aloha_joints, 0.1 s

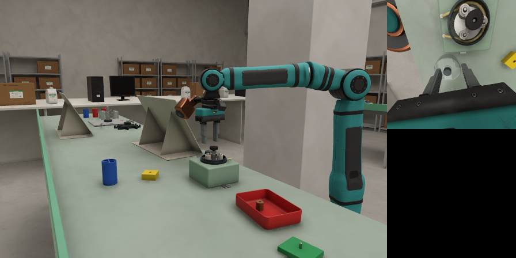R joints 16 -2 95 0 87 58, 616 -162 1025, 0 0 -100, 96 28 0, 48. Camera 1079 773 1248, -38 -91 -17, -92 39 0
[0.284, -0.031, 1.656, 0.000, 1.517, 1.007, 0.43]

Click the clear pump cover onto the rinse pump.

[0.325, -0.034, 1.679, 0.000, 1.494, 0.739, 0.43]
